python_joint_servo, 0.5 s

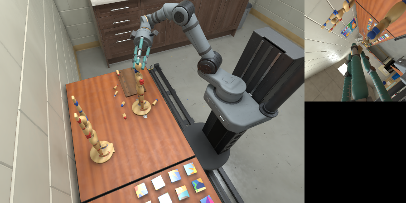R joints 71 -17 35 91 19 129 -87, 487 -222 358, 48 85 -21, -10 -18 -98, 34. Torso joints 692. Base. Camera 668 411 920, -23 -56 -79, -93 37 0
arm.servo_j([1.238, -0.290, 0.605, 1.588, 0.334, 2.245, -1.526])
arm.gripper.move(0.034)
torso.move(0.692)
base.move(0.000, 0.000, 0.000)

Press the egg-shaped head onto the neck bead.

arm.servo_j([1.228, -0.283, 0.615, 1.594, 0.337, 2.221, -1.512])
arm.gripper.move(0.000)
